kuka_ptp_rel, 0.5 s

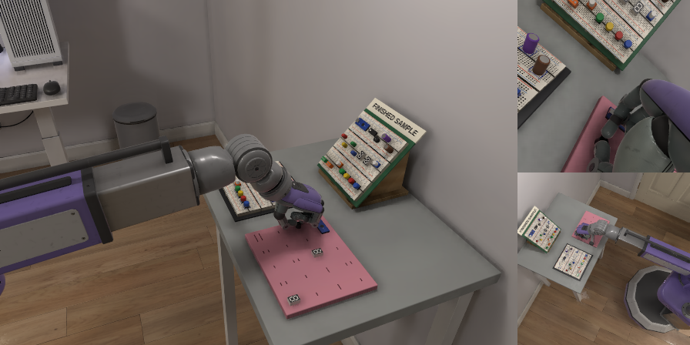R joints -19 93 119 -2 -56 3, 717 246 814, 0 0 -100, 96 29 0, 0, tips 18 37 104, 19 57 104, 7 32 74, -8 29 67, -17 31 59. Torso joints 480. Camera 597 -387 1379, 5 83 -56, 100 -7 -1

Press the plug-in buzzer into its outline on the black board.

PTP_REL {A1 0.02, A2 0.93, A3 -0.1, A4 0.03, A5 -0.93, A6 -0.06}
GRIP(0.1)
SET_thumb({thumb_x -1.0, thumb_y -2.0, thumb_z 1.0})
SET_index({index_x -0.3, index_y 1.1, index_z 1.0})
SET_middle({middle_x 0.1, middle_y 1.2, middle_z 3.2})
SET_ring({ring_x -0.9, ring_y 0.9, ring_z 3.7})
SET_little({little_x -0.6, little_y -0.1, little_z 2.8})
